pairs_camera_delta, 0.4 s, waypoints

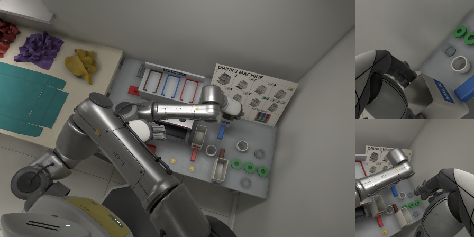R -113 58 692, 0 33 94, 94 -33 12, 104, tips 9 -10 133, 25 112 135, 7 113 135, -11 113 131. L 246 -26 1088, 8 9 99, -95 -29 10, 49, tips 13 -17 134, 27 -83 135, 7 -83 135, -11 -47 60. Base. Camera 1271, 0 -33 -94

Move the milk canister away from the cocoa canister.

R: position x=+0 y=+0 z=+0 rotation rx=+0.0 ry=+0.1 rz=-0.4 | L: position x=+1 y=+28 z=+82 rotation rx=-0.4 ry=-0.8 rz=-2.4 grip=-14 thumb thumb_x=+5 thumb_y=-45 thumb_z=-16 index index_x=-3 index_y=+25 index_z=-6 middle middle_x=-1 middle_y=+24 middle_z=-8 ring ring_x=+0 ring_y=+0 ring_z=+0 | base forward=+0 left=+0 turn_left=+0.0
